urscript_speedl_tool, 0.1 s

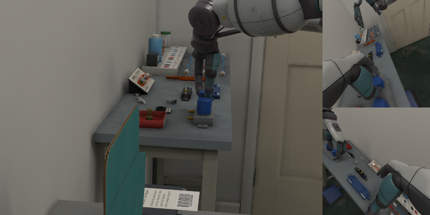R 231 217 1767, 0 100 0, -98 0 -18, 119, tips 21 -14 152, 30 130 154, 6 130 155. L 132 345 1431, 1 100 -2, 11 -2 -99, 39, tips 22 -28 153, 33 -87 155, 9 -87 154. Base. Camera 418, 1 27 96, 100 -3 0

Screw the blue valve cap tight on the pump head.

speedl(in_tool([0.000, 0.000, 0.000, 0.00, 0.00, 0.00]), a=5) # right
rq_move(0) # right
set_thumb([0.000, 0.000, 0.000]) # right
set_index([0.000, 0.000, 0.000]) # right
set_middle([0.000, 0.000, 0.000]) # right
speedl(in_tool([-0.003, 0.003, 0.001, 0.01, 0.01, -1.47]), a=5) # left
rq_move(173) # left
set_thumb([0.000, 0.000, 0.000]) # left
set_index([0.000, 0.000, 0.000]) # left
set_middle([0.000, 0.000, 0.000]) # left
set_base([0.000, 0.000, 0.00])
